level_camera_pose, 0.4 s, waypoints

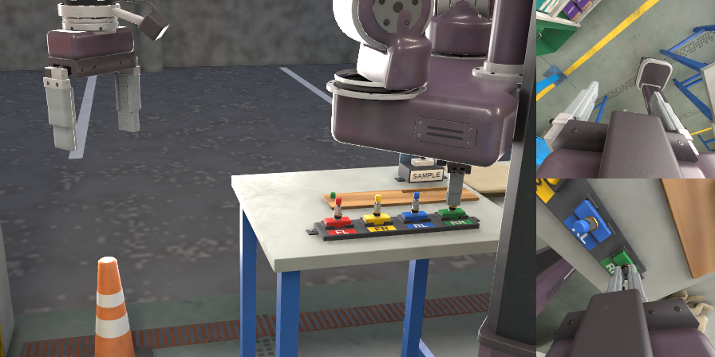R 421 503 1334, 1 100 1, 18 -1 98, 12. L -207 205 767, 0 100 0, 53 0 85, 94. Base. Camera 562, 0 33 94, 100 -1 0
R605626584501600501518499598012 L448551442500600500553500585094 B500500500

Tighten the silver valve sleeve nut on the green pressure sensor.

R605626583501600501591499542000
